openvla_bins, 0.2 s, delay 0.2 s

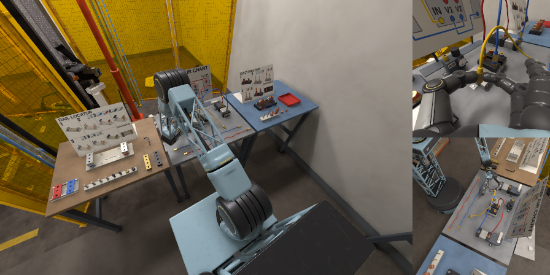R -135 -131 1180, 40 -48 78, 90 38 -22, 6, tips 0 -18 158, 30 100 174, 0 12 161, -30 108 170. Camera 929, 0 -64 -77

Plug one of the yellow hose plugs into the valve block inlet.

137 120 139 148 133 114 0 128 129 128 128 127 129 128 128 127 128 128 128
